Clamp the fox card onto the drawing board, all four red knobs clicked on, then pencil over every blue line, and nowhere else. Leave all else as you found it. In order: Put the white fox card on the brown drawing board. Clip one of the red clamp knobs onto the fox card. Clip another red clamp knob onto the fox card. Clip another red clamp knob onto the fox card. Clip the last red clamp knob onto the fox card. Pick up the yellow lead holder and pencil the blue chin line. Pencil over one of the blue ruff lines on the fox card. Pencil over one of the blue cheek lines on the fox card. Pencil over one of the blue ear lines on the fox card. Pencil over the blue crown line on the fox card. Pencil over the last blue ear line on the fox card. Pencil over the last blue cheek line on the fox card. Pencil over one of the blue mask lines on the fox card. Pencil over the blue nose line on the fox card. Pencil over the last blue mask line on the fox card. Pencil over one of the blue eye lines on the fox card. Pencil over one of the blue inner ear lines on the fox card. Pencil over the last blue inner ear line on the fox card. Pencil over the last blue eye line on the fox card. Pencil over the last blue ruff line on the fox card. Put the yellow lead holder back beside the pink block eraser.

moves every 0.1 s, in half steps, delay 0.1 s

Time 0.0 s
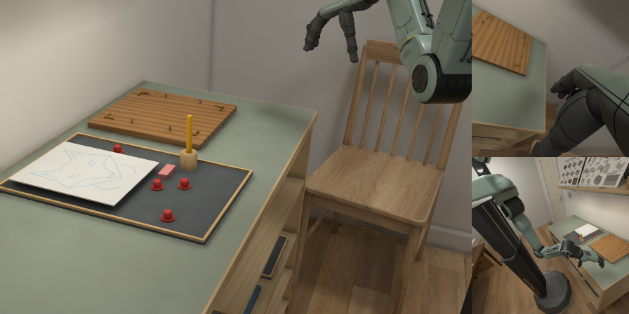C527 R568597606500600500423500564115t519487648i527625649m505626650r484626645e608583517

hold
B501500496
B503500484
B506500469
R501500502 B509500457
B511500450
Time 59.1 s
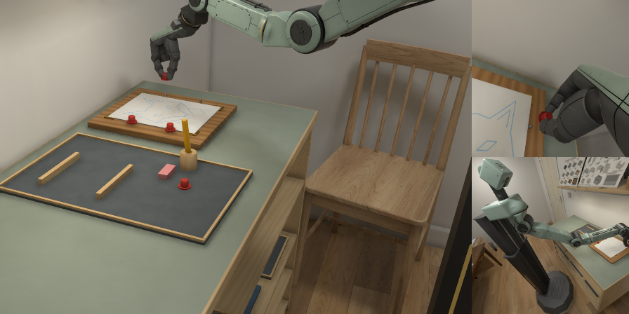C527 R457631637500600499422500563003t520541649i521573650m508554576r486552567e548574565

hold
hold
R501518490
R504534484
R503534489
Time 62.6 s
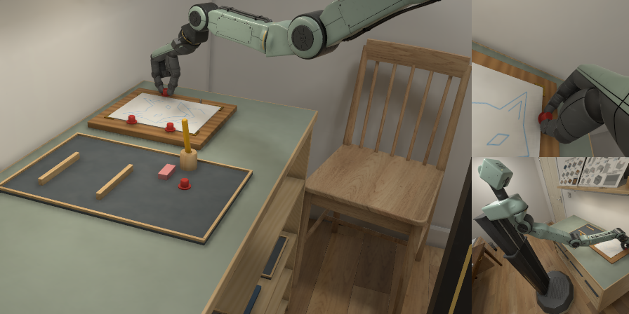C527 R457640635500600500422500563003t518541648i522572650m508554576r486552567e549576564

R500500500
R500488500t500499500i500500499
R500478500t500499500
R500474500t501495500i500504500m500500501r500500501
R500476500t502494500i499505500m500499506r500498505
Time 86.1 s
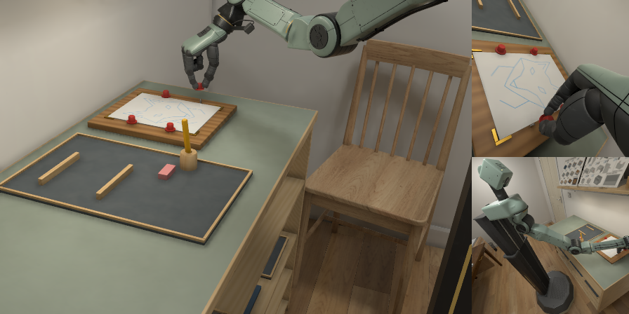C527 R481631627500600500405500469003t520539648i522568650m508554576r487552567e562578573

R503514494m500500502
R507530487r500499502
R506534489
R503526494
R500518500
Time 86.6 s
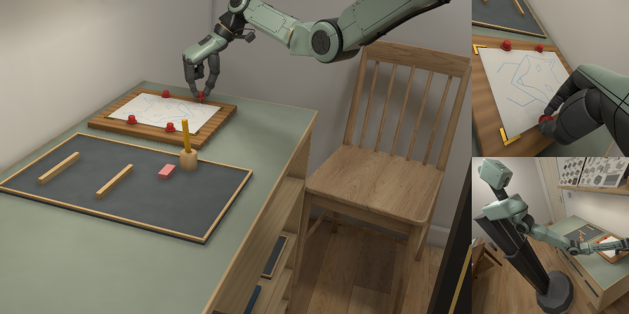C527 R482637625500600500405500469003t520539648i521569651m508554577r487551569e563581571

R500516500i501494498m500499501
R500510500
hold
hold
R500506500
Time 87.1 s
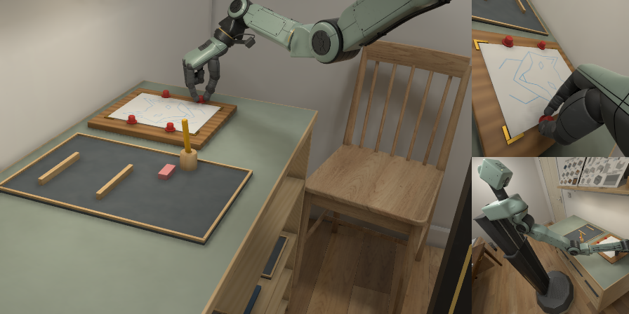C527 R482640625500600500405500469003t520538648i522568650m508553578r487551570e563581571

R500516500t501509498i501492498
R500524500t501510497i501492497m500501499r500501499
R499530501t501513496i502490496m500501498
R500536503t500515496i502488496r500501498
R501544501t500517495i503486495
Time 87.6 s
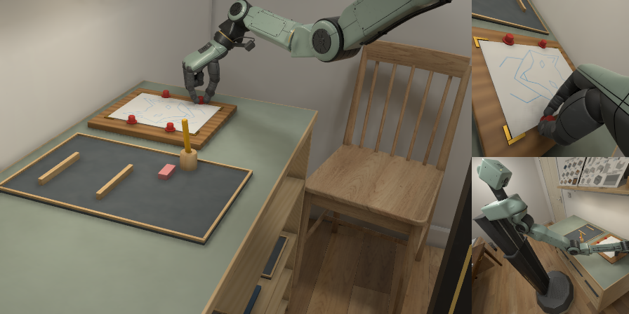C527 R482642625499600500405499469003t522538648i522566649m509554577r487552568e562580572

Rt500520494i503484494
R504542501t500523493i503483493
R504530501t499524492i502482492
R503514500
R503502500m500500499
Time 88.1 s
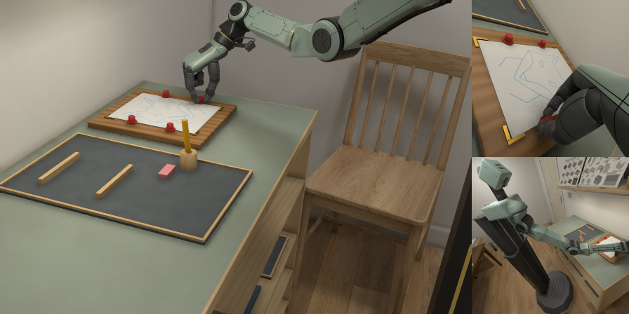C527 R482642624499600500405499469002t522538648i522565649m509554576r487552567e563580572

R503492503
hold
R499492501t500521493i504479491
R499492501
hold
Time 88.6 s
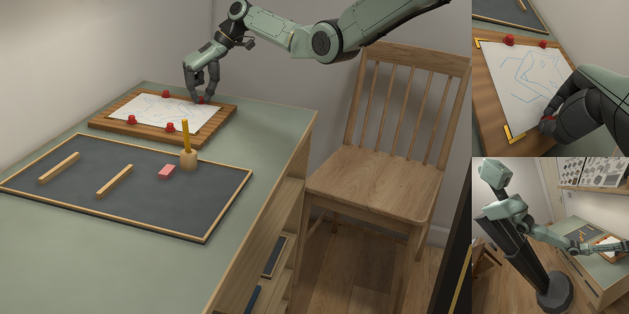C527 R482641624500600500405500469002t522539648i523566650m509554575r487552567e563581571

Rt499516495i502484494
R500496500t499505499i500495498
R500492500t500499500i499500500
R500464492501502499500i500501500
R501438479503504497500t500499500i500501500
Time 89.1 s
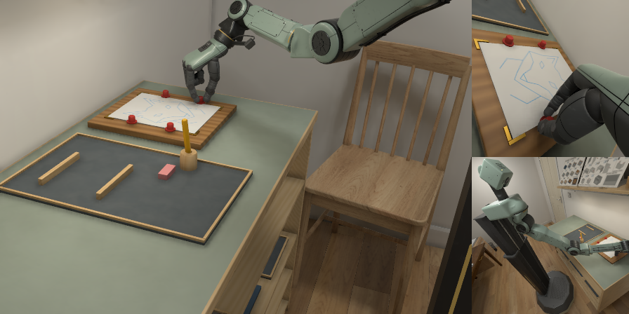C527 R482638624500600500405500470003t522539648i522567650m509554575r487552567e563582571

R501448456504506499500t499497500i500505500m500500502r500499502
R503470438506508497500t499494500i499510500m500499506r500498506
R502482431506510497500t498491500i498513500m499499509r500499506
R500484424507512496500t498494500m499500506r500499507
R502482411507514496500m500500503r500499506
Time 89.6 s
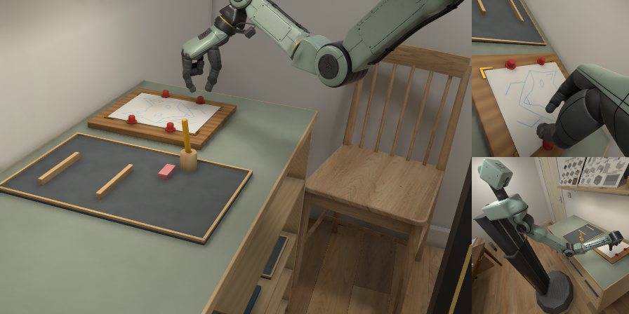C527 R483628608502600507402503478017t520530648i520579649m508553584r487550574e567594557

R502480400508514497500t499500500m500500503r500498505
R503478390510516496500r500499503
R502474385511518494500i500501500m500500503
R500474384513518496500m500500503
R500476384513518496500
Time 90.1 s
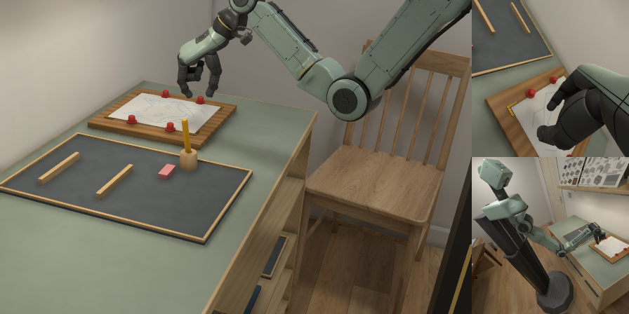C527 R483621579507598517400507495018t519530648i520582650m508553587r487548579e572604536

R502476383511518494500m500500502
R500474384511518494500
R500478384510518496500
R502490394510516496500
R507524422508512497500
